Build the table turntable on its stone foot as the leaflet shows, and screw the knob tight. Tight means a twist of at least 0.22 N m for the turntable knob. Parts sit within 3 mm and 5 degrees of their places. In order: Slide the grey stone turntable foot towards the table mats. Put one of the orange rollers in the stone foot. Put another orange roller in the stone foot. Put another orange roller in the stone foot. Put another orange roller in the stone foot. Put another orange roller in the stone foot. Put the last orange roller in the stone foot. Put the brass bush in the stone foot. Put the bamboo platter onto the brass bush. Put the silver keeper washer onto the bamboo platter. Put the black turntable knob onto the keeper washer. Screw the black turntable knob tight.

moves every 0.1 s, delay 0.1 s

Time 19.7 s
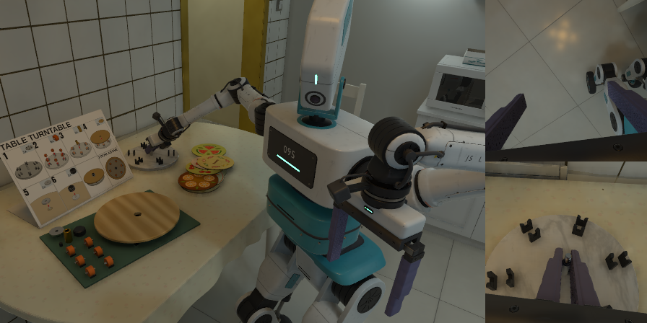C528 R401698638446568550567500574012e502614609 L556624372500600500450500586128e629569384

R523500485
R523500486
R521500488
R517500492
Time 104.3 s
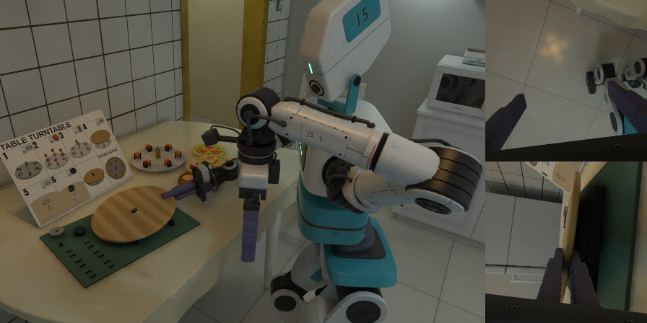C528 R438689527416517449515598509011e549660610 L508624401500600500507500600128e576570370

hold
hold
R500495498
R500495497
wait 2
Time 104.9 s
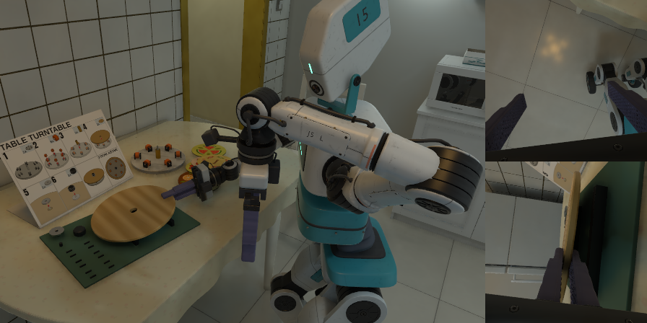C528 R438688527416517449515598509011e549660611 L508624401500600500507500600128e576570370

hold
R500494499
R500490499
R500483499
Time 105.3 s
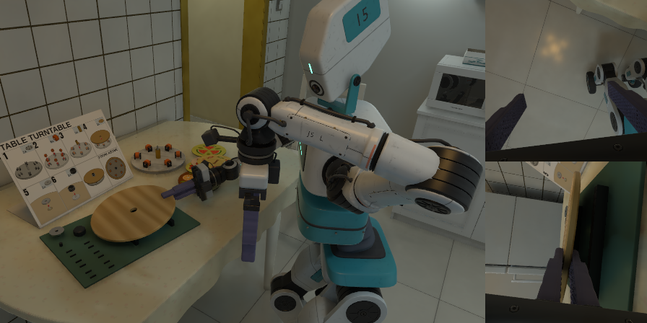C528 R438687527416517449515598509011e549660611 L508624401500600500507500600128e576570370

R501476499
R503470503498501503500
R507470508498503504500
R515477519498509503500e513488513
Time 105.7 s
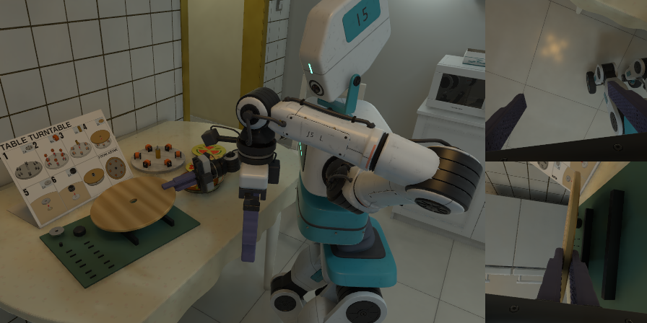C528 R439678528415517450514599508011e547653615 L508624401500600500507500600128e576570370

R522485530498513502500e521489514
R525492535499515502500e527495511
R523496537499517502500e525498508
R521497537499517503500e521500505
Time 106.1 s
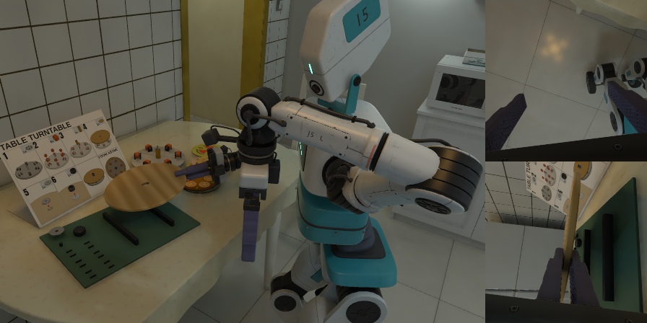C528 R449673542406516470515599505011e555648620 L508624401500600500507500600128e576570370

R518498537499517503500e517501503
R514498536499517502500e512502501
R511498535499517502500
R508498534500518503500
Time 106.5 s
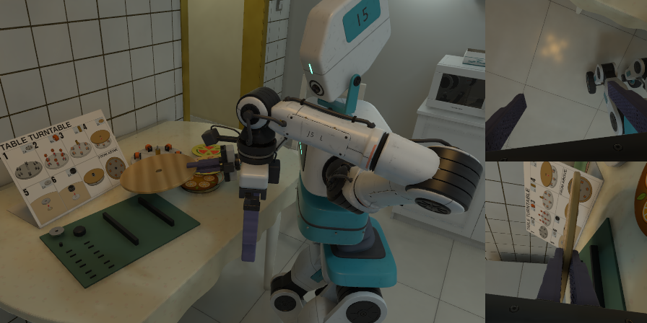C528 R456673558401515497515599500011e562648622 L508624401500600500507500600128e576570370

R505498533500518503500
R502498532500518502500
R499498531501517502500
R496499529501517503500
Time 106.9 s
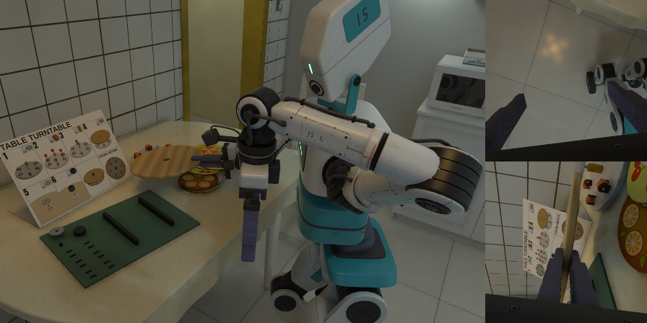C528 R458673572404515525515599495011e562653620 L508624401500600500507500600128e576570370

R493498528501518503500
R490498526500518502500
R486497525500517502500
R483498524501517502500e476512480
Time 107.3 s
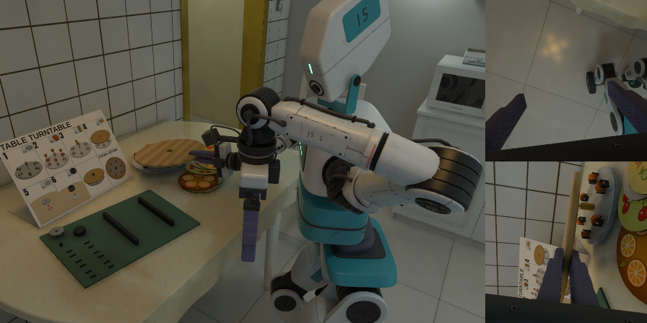C528 R455673584415515550512599491011e556661613 L508624401500600500507500600128e576570370

R481498522502517502500
R477497521502517502500
R474498520501517502500
R471498518501517502500
